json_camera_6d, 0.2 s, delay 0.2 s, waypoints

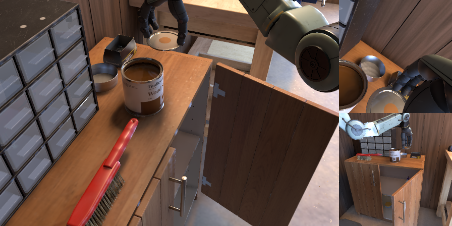R -14 -206 868, -1 73 68, -90 -30 31, 78, tips 19 9 149, 27 104 150, 5 108 150, -16 100 145. Camera 1398, 1 -74 -68
{"arm": {"position": [-0.014, -0.206, 0.868], "rotation": [-0.434, 0.612, -0.661, -0.901, -0.303, 0.311], "gripper": 0.078, "thumb": [0.019, 0.009, 0.149], "index": [0.027, 0.104, 0.150], "middle": [0.005, 0.108, 0.150], "ring": [-0.016, 0.100, 0.145]}}

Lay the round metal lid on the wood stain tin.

{"arm": {"position": [-0.064, -0.159, 0.810], "rotation": [-0.291, 0.645, -0.707, -0.957, -0.198, 0.213], "gripper": 0.063, "thumb": [0.021, 0.038, 0.146], "index": [0.026, 0.087, 0.149], "middle": [0.005, 0.098, 0.149], "ring": [-0.016, 0.100, 0.145]}}
